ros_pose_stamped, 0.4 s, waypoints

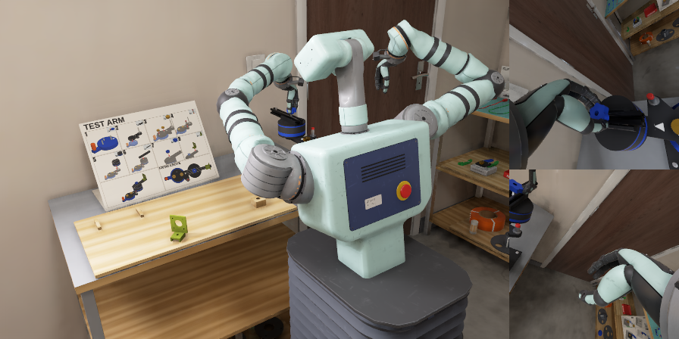R 340 -368 322, 0 0 -100, 91 -42 0, 32, tips 13 17 104, 20 61 105, 5 62 105. L 569 -163 238, 1 0 -100, -62 78 -1, 25, tips 12 -21 105, 20 -58 105, 6 -58 105. Base. Camera -697 695 692, 80 -44 -41, -50 -86 -5
right_pose: {position: {x: 0.3398, y: -0.3681, z: 0.3219}, orientation: {x: -0.843, y: -0.537, z: -0.003, w: 0.001}}
right_gripper: {position: 0.0318}
right_thumb: {thumb_x: 0.0130, thumb_y: 0.0173, thumb_z: 0.1041}
right_index: {index_x: 0.0196, index_y: 0.0615, index_z: 0.1053}
right_middle: {middle_x: 0.0052, middle_y: 0.0618, middle_z: 0.1052}
left_pose: {position: {x: 0.5685, y: -0.1634, z: 0.2379}, orientation: {x: -0.329, y: 0.944, z: -0.002, w: 0.004}}
left_gripper: {position: 0.0250}
left_thumb: {thumb_x: 0.0121, thumb_y: -0.0205, thumb_z: 0.1049}
left_index: {index_x: 0.0202, index_y: -0.0580, index_z: 0.1055}
left_middle: {middle_x: 0.0055, middle_y: -0.0584, middle_z: 0.1054}
base: {forward: 0.0000, left: 0.0000, turn_left: 0.000}

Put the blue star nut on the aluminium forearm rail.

right_pose: {position: {x: 0.3396, y: -0.3680, z: 0.3219}, orientation: {x: -0.843, y: -0.537, z: -0.002, w: 0.000}}
right_gripper: {position: 0.0333}
right_thumb: {thumb_x: 0.0129, thumb_y: 0.0158, thumb_z: 0.1046}
right_index: {index_x: 0.0196, index_y: 0.0635, index_z: 0.1058}
right_middle: {middle_x: 0.0052, middle_y: 0.0624, middle_z: 0.1047}
left_pose: {position: {x: 0.5686, y: -0.1643, z: 0.2317}, orientation: {x: -0.329, y: 0.944, z: -0.002, w: 0.004}}
left_gripper: {position: 0.0104}
left_thumb: {thumb_x: 0.0138, thumb_y: -0.0375, thumb_z: 0.1007}
left_index: {index_x: 0.0193, index_y: -0.0502, index_z: 0.1037}
left_middle: {middle_x: 0.0052, middle_y: -0.0503, middle_z: 0.1028}
